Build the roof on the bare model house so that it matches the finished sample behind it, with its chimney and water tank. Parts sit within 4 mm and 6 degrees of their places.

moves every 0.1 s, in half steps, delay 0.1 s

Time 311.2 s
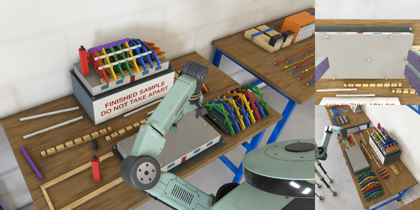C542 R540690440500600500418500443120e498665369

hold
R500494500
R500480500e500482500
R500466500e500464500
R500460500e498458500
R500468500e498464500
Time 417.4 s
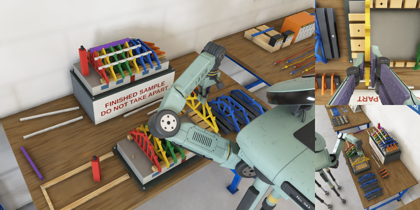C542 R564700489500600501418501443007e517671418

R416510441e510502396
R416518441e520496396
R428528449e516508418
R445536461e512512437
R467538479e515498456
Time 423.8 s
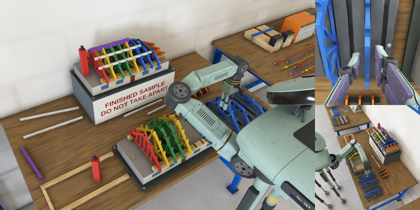C542 R605732518500600500418500443023e532677465

hold
hold
hold
hold
hold
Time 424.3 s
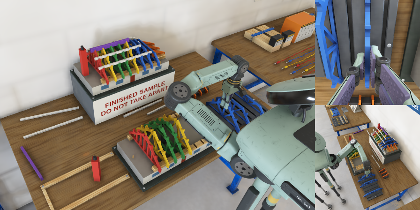C542 R605732518500600500418500443007e532677465

hold
hold
hold
R500488500
R500472500
R498450498
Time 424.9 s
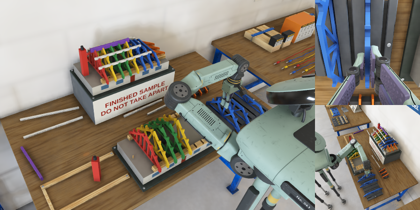C542 R605730519500600500418500443007e532676465

R491432494
R473422481
R454424466
R435444455
R423462446
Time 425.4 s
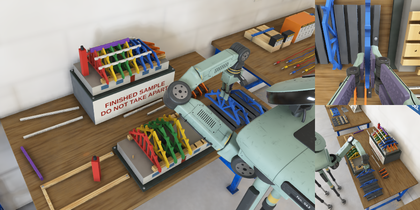C542 R598711513500600501418501443007e531670458

R416478441
R414490438
R414496438e461522409
R414496438e474496391
R414496438e481498390
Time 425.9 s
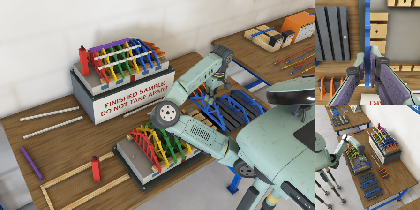C542 R575707497500600501418501443007e519674435

R414496438e489502392
R414500440e498498387
R414504440e510488384
R427514447e509504404
R439526456e511508425
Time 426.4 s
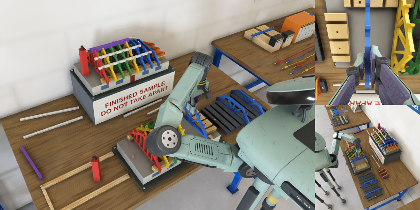C542 R552707480500600501418501443007e517673404

R464532475e512496449
R485530491e509494475
R498518500e502498492
R502506500
hold
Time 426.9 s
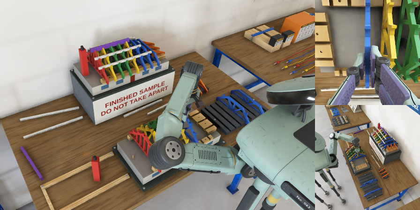C542 R545713476500600500418500443007e519674392

R500500500
hold
R500504500
R500508500
R500510500
R500510500
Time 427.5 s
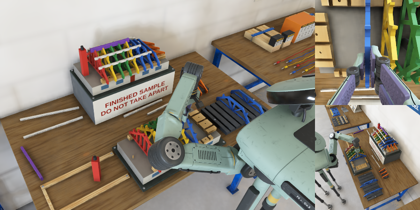C542 R545715476500600500418500443007e518674392

R500510500
R500510500
R500510500
R500510500
hold
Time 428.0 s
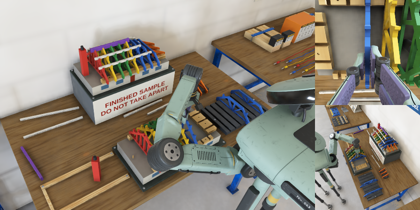C542 R545718476500600500418500443007e518675391

hold
R500502500500500500517
hold
hold
hold
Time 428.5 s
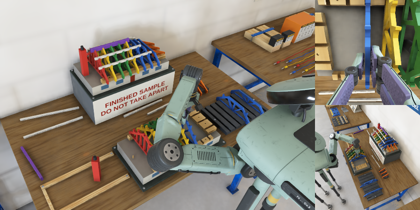C542 R545718476500600500418500443014e518676391

hold
hold
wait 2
R500486500
R500472500
R502452500
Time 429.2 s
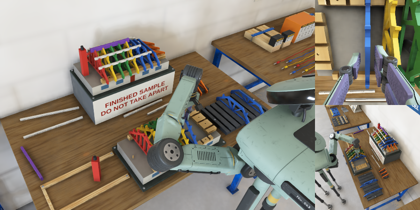C542 R545717476500600500418500443024e518675391

R507438503
R532442523e512456533
R559458542e513448558
R577484554e511456571
R580506558e499482587
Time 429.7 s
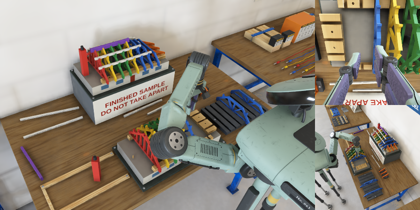C542 R552703480500600500418500443024e521666399

R582518559e495500599
R582522559500500498500e496512605
R586522560e503514611
R582520559e511518610
R582520559e520518608
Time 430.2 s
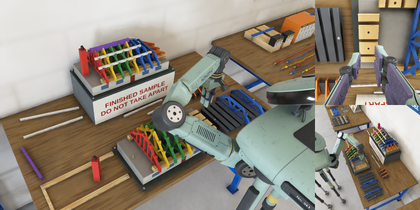C542 R575707497500600500418500443024e521664427

R584522559e531506602
R582520559e536510599
R582518559e542520600
R584520559e551514594
R582522559
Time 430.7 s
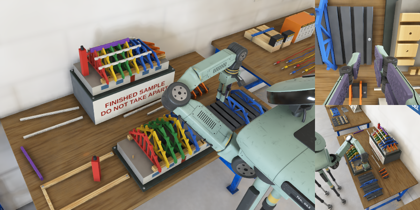C542 R598712513500600499418500443024e530668456

R580526558
R577534556
R561548544
R543556531
R521550516
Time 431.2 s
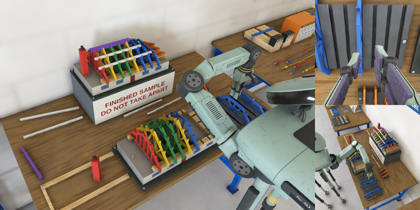C542 R619721528500600499418499443024e546670476

R505536505
R500520500
hold
hold
R498520502
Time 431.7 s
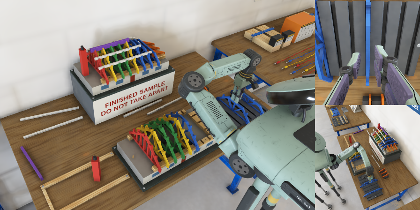C542 R622729530500600500418500443024e547674479

R498538502
R498540500
R500528500
R500514500
hold
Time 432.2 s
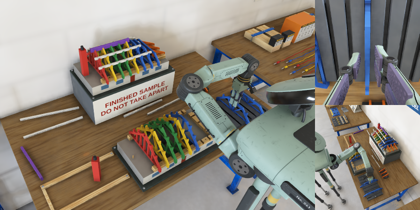C542 R622737530500600500418500443024e546677480

hold
R500500500500500500476
hold
hold
hold
hold
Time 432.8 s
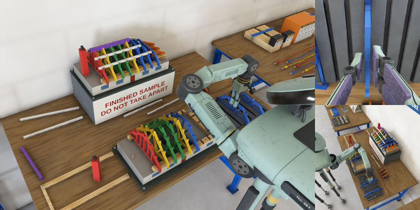C542 R622737530500600500418500443011e546677480

hold
hold
hold
hold
hold
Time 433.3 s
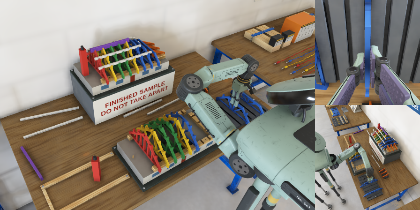C542 R622737530500600500418500443007e546677480

R500488500
R500472500
R496454497
R489440494
R469434480
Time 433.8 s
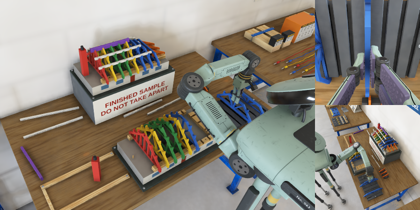C542 R621730529500600500418500443007e546675479

R446438461
R430454450
R423470444
R417480443
R418486441
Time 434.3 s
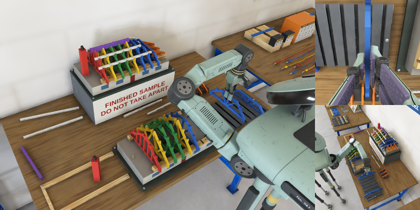C542 R604717517500600501418501443007e535670464

R418488441
R418488441e454508414
R416488441
R416488441
R417488443
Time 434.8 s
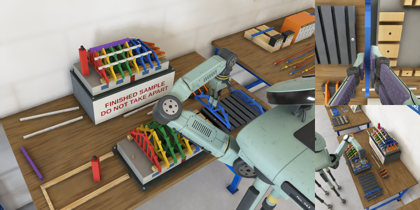C542 R582713501501600501418501443007e521673441

R416490441e477508400
R416496441e487496389
R418502441e497492389
R430516450e502496405
R448530463e499512431
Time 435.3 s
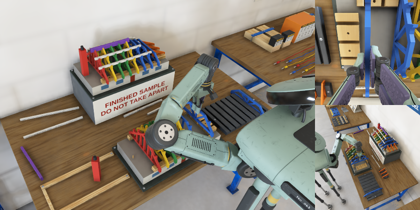C542 R559712485501600501418501443007e515675412

R471536480e497520465
R487532493
R498518500
hold
hold
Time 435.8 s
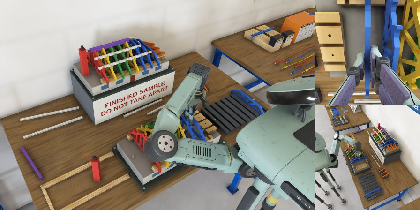C542 R554719482500600500418500443007e515679403

hold
R500502500
R500506500
R502508500500500498500
R502510500
R500510498
R500510498
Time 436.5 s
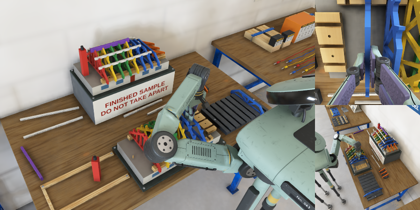C542 R554721482501600500418501443007e514680403

R500510500
R500510502
R500508500
hold
hold
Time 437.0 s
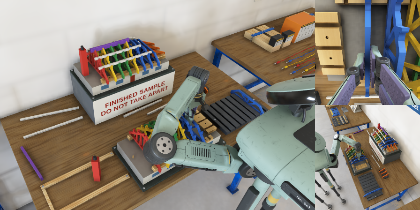C542 R554723482501600500418501443007e514681402

hold
R500502500500500500517
hold
hold
hold
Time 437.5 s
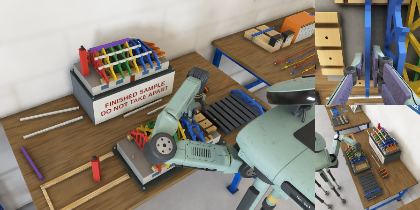C542 R554724481501600500418501443018e514682402

hold
hold
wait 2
R500486500
R500470500
R504452503
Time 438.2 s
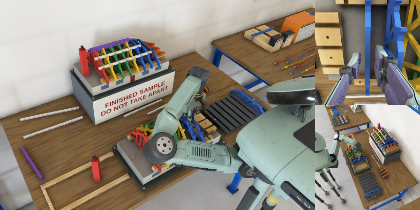C542 R554722481501600500418501443024e514681402

R513440509
R541452530
R570476550e514452574
R586496562e519452589
R586510560
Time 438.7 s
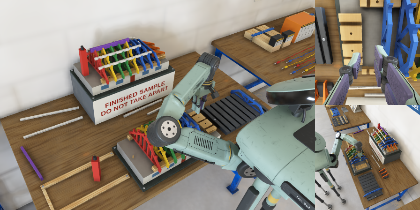C542 R565711490501600500418501443024e517671413

R586516560e519490603
R588518562e521508614
R588518562e528508609
R586518560e533520610
R586518560502500500500e540518606
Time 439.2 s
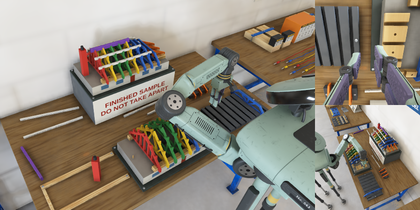C542 R589715506501600500418500443024e523668442

R586520562
R588518562
R586518560
R588518562
R586518562e570520579
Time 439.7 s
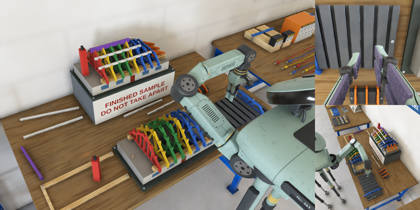C542 R613720523500600500418500443024e538669468

R588518562e572536579
R588520562e580530573
R586522562
R582526561
R569538552
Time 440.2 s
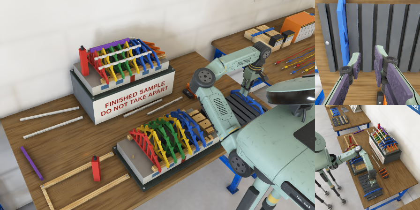C542 R637725539500600499418500443024e560675488

R554546539
R530544522
R510534510
R501520504
hold
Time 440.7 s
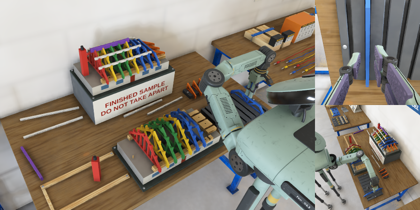C542 R647735547500600500418500443024e572680496

R500502500500500500500
hold
R500504500
R500520500
R498536500
R498538500
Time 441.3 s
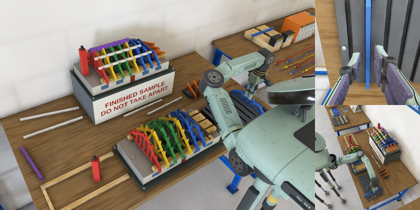C542 R647738547500600500418500443024e572682496

R500528500
R500514500
hold
R500500500
hold
R500500500500500500476
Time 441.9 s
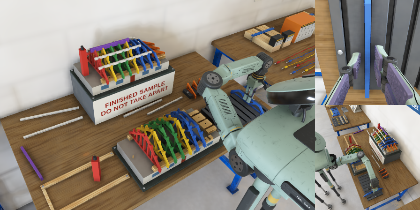C542 R647743547500600500418500443024e571685496

hold
hold
hold
hold
hold
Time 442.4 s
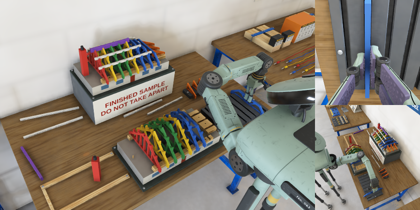C542 R646743547500600500418500443007e571685496

hold
hold
hold
hold
R500486500
R500470498
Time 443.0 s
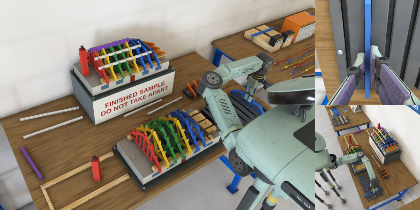C542 R646743547500600500418500443007e571685496

R495448495
R484432489
R459436472
R432452454
R417468443
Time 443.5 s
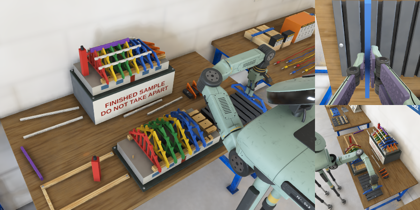C542 R642729543500600501418501443007e567678493

R412478438
R410484438
R412486438
R410486438
R409486435
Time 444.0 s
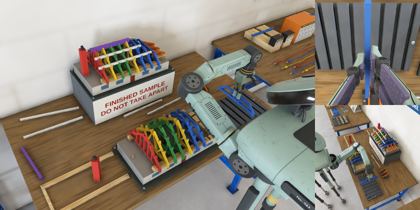C542 R619723527501600501418501443007e544674477

R409486435
R410486438
R410484438
R410486438
R410486438496500501500
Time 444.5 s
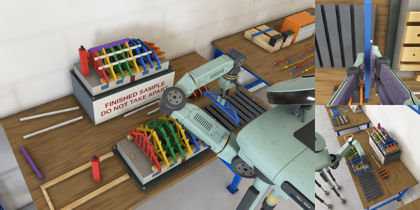C542 R594718510501600501418501443007e525676453

R410486438e462498393
R411490436e470488380
R412496438e477500388
R426518449e485502399
R448540465498500500500e493504423
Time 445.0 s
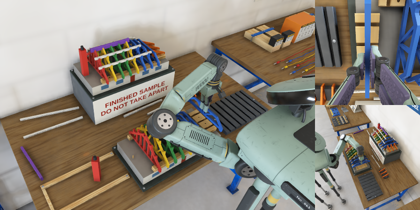C542 R570716492500600500418500443007e515678424

R471546480
R491538492
R500520500
hold
R500500500
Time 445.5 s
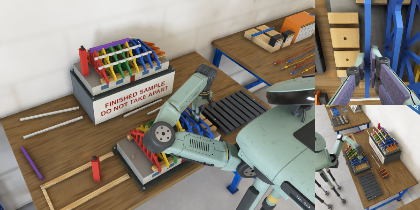C542 R563725487501600499418500443007e514680414

hold
hold
R500504500502500500500
R500508500502500498500
R500510500502500498500
R500510500
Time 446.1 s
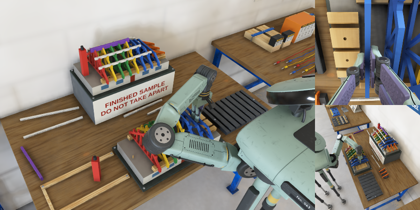C542 R563726487501600500418501443007e513681413

R500510500
R500510500
R500510500
R500508500
R500504500
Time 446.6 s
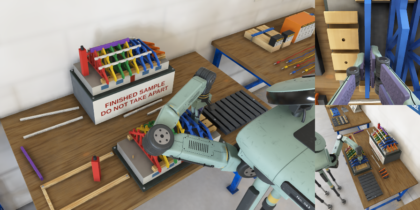C542 R563729487501600501418501443007e513683413

R500502500
hold
hold
R500500500500500500517
hold
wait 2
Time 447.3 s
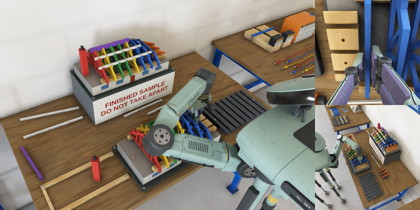C542 R563729487501600501418501443014e513683413

hold
hold
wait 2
R500488500
R500472500
R501450506
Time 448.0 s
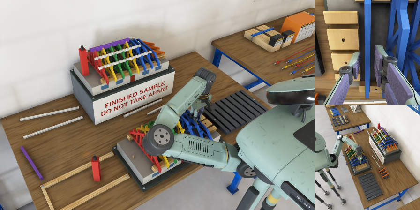C542 R563728487501600501418501443024e513683413

R500436518
R502450553
R505474591
R505496609
R505508609
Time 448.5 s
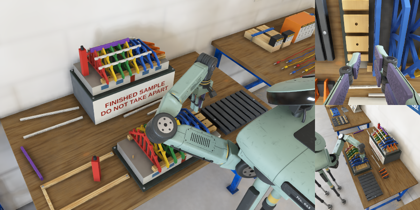C542 R563716499501600501418501443024e516676424

R507514609e529492593
R507516611502500502500
R505516611
R505514611
R505514609
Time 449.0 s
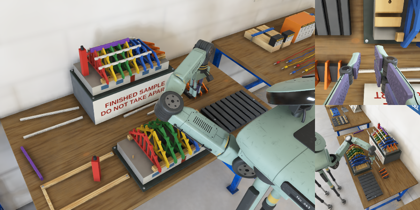C542 R565719529501600499418500443024e524675450

R505516609
R505522609
R504530603
R504546584
R504558562
